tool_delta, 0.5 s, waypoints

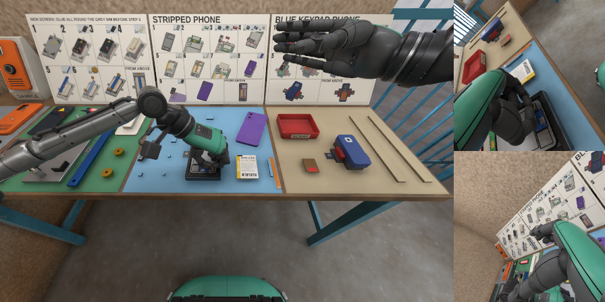R 99 84 299, -100 1 0, 1 10 100, 96, tips 15 -12 123, 21 106 124, 4 106 125, -13 107 122, -28 104 102. L -38 376 261, 0 100 0, -100 0 1, 0, tips 17 -38 107, 19 -52 108, 7 -44 74, -10 -40 66, -21 -39 59. Base. Head 0 38. Camera 1220, 0 76 64, 100 0 0

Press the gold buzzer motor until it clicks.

R500500500 L500500516500500500501t501494497i501506497m500500497r500499498l500500497 B500500500
